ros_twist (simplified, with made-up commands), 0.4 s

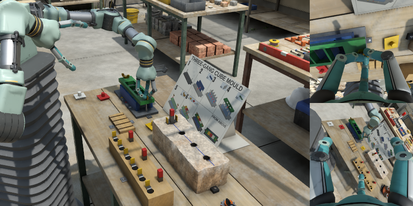R 358 -69 466, 19 79 -58, 97 -23 2, 142, tips 0 -82 147, 71 41 147, -71 41 147. L 513 322 103, 1 -1 -100, 88 -47 1, 9, tips 0 14 145, -5 -2 135, -16 5 144. Base. Camera 881 -1012 831, -21 85 -49, 97 24 0

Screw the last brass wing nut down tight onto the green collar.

right_twist: {linear: {x: 0.000, y: 0.000, z: 0.000}, angular: {x: 0.00, y: 0.00, z: 0.00}}
right_gripper: {position: 0.142}
right_thumb: {thumb_x: 0.000, thumb_y: 0.000, thumb_z: 0.000}
right_index: {index_x: 0.000, index_y: 0.000, index_z: 0.000}
right_middle: {middle_x: 0.000, middle_y: 0.000, middle_z: 0.000}
left_twist: {linear: {x: 0.000, y: -0.001, z: 0.012}, angular: {x: 0.00, y: 0.00, z: 0.00}}
left_gripper: {position: 0.069}
left_thumb: {thumb_x: 0.000, thumb_y: 0.081, thumb_z: 0.002}
left_index: {index_x: 0.115, index_y: -0.053, index_z: 0.023}
left_middle: {middle_x: -0.060, middle_y: -0.058, middle_z: 0.003}
cmd_vel: {linear: {x: 0.000, y: 0.000}, angular: {z: 0.000}}
